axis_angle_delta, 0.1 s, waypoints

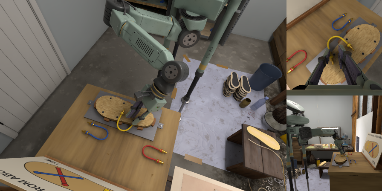R 719 19 899, 49 -29 -82, -51 -86 0, 24. Camera 935 167 1438, -50 -27 -82, -54 84 5

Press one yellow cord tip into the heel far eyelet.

position: 0.0 0.0 0.2; rotation: 0.63 0.75 -0.18 1.4
